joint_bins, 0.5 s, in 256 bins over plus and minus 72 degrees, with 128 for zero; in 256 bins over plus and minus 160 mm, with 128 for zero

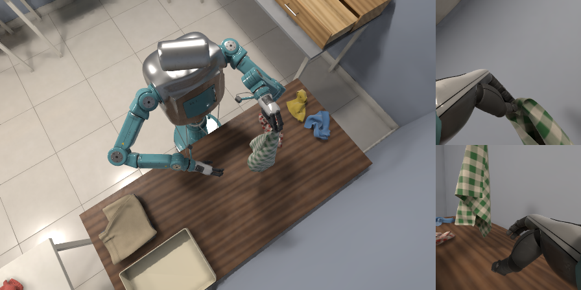R joints 46 62 -63 122 38 -22 64, 462 -126 223, 12 63 -77, 91 23 34, 69, tips 15 5 124, 21 89 125, 4 89 126. L joints 83 15 -32 117 13 -98 36, 544 104 621, 76 -8 -64, -64 8 -77, 0, tips 14 -34 125, 17 -47 124, 5 -48 126. Torso joints 356. Base. Camera 681 -272 1487, -24 17 -96, 57 82 0

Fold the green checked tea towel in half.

159 132 98 120 188 146 93 105 128 134 128 128 121 128 128 120 127 122 133 139 130 153 143 119 0 128 128 128 128 128 128 128 128 128 129 128 128 128
